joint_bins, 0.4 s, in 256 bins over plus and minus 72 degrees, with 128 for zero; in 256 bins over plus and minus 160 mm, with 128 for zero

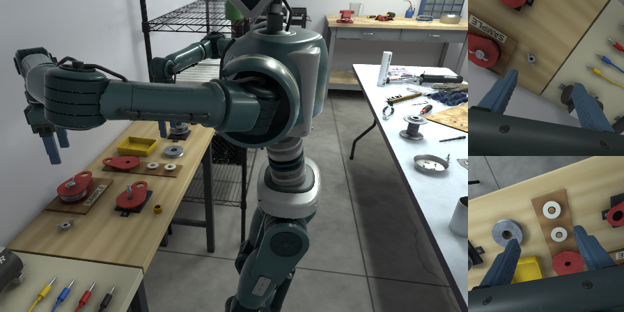R joints 81 47 -89 120 -99 88 -103, 380 -161 161, 0 0 -100, 7 100 0, 71. L joints 107 40 -105 88 -76 87 -114, 511 211 266, -1 0 -100, -34 94 0, 72. Torso joints 482. Base. Camera -27 864 669, 15 -86 -49, -98 -17 0

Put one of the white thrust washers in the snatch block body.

114 121 117 117 109 113 131 129 127 131 126 110 128 130 146 94 129 128 128 128
